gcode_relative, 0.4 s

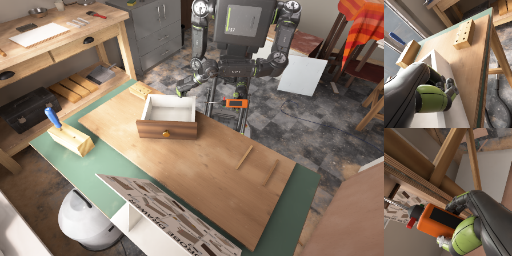R 399 42 885, 88 -9 47, 48 12 -87, 36, tips 14 22 124, 23 73 126, 5 72 126, -10 43 56, -22 42 51. L 441 -230 902, 3 -13 -99, -22 97 -14, 0, tips 35 -65 102, 21 -42 64, 5 -40 64, -10 -37 59, -22 -38 54. Base. Camera 1245 -4 1594, -65 -14 -74, -22 97 1

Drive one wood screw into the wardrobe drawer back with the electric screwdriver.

T1 G91 G1 X3.3 Y-3.5 Z0.2 A0.0 B0.0 C0.0 S20.5
T2 G91 G1 X0.5 Y-0.7 Z-5.2
